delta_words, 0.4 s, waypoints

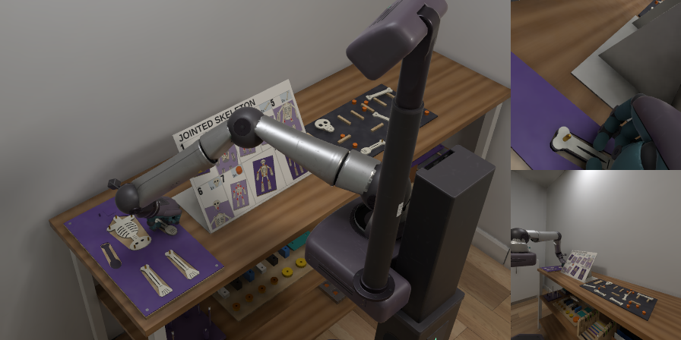R -256 1349 1283, -5 100 5, 65 0 76, 3, tips 18 33 106, 18 58 108, 7 45 63, -10 42 56, -22 41 51. Base. Camera 1364, 0 66 75, 100 0 0

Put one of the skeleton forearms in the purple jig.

R down 4 tipaway 0 close 3t500504497i501494497m500500500r500500500l500500500 B500499500
